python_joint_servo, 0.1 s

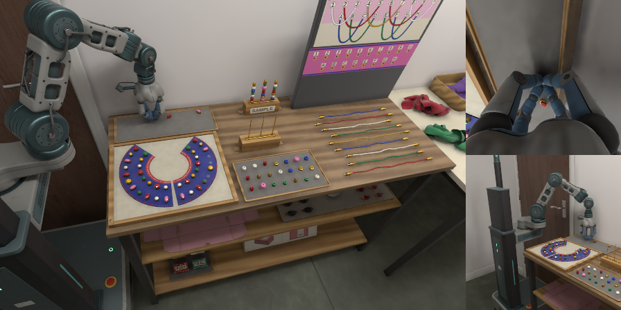R joints 86 -35 24 109 0 47 -5, 305 -459 28, 0 0 -100, 69 -72 0, 7, tips 0 -13 158, 13 0 157, 0 13 157, -13 0 158. Torso joints 541. Base. Camera -612 -480 787, 63 -23 -74, -26 -96 7
arm.servo_j([1.503, -0.603, 0.420, 1.898, -0.004, 0.820, -0.090])
arm.gripper.move(0.007)
arm.move_thumb(0.000, -0.013, 0.158)
arm.move_index(0.013, 0.000, 0.157)
arm.move_middle(0.000, 0.013, 0.157)
arm.move_ring(-0.013, 0.000, 0.158)
torso.move(0.541)
base.move(0.000, 0.000, 0.000)

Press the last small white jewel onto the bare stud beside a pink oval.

arm.servo_j([1.503, -0.604, 0.421, 1.898, -0.003, 0.819, -0.090])
arm.gripper.move(0.014)
arm.move_thumb(0.000, -0.019, 0.157)
arm.move_index(0.019, 0.000, 0.157)
arm.move_middle(0.000, 0.019, 0.157)
arm.move_ring(-0.019, 0.000, 0.157)
